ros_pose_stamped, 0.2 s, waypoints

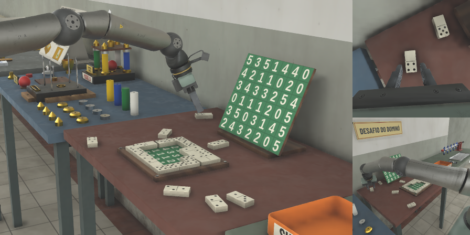R 838 120 39, 38 -16 -91, -38 -93 0, 40. Base. Camera -4 -1277 475, 46 84 -28, 88 -48 0
pose: {position: {x: 0.8380, y: 0.1198, z: 0.0394}, orientation: {x: 0.960, y: -0.188, z: 0.204, w: 0.041}}
gripper: {position: 0.0399}
base: {forward: 0.0000, left: 0.0000, turn_left: 0.000}

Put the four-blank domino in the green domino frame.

pose: {position: {x: 0.8380, y: 0.1194, z: 0.0391}, orientation: {x: 0.960, y: -0.187, z: 0.204, w: 0.040}}
